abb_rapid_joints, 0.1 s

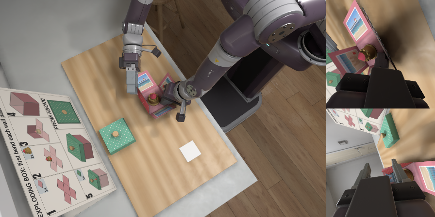R joints 8 45 55 57 -74 -61 114, 580 -77 903, 54 77 -34, -19 -28 -94, 62. L joints -18 40 42 79 -64 -16 -55, 491 -7 821, 31 -36 -88, -58 67 -47, 0. Torso joints 736. Base. Camera 678 255 1622, -19 -28 -94, -82 57 0
T_ROB_R: MoveAbsJ [8.4,44.7,54.5,56.9,-73.8,-61.2,114.0], vmax, fine, tool0;
T_ROB_R: g_MoveTo 62.3;
T_ROB_L: MoveAbsJ [-17.7,40.5,42.5,79.5,-64.3,-16.0,-54.9], vmax, fine, tool0;
T_ROB_L: g_MoveTo 0.0;
Set_torso [735.9];
Set_base [0.0,0.0,0.0];

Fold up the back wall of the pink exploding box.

T_ROB_R: MoveAbsJ [8.8,39.7,58.4,61.8,-72.7,-62.7,110.3], vmax, fine, tool0;
T_ROB_R: g_MoveTo 62.2;
T_ROB_L: MoveAbsJ [-17.7,41.7,42.1,79.0,-64.6,-15.7,-54.7], vmax, fine, tool0;
Set_torso [735.0];
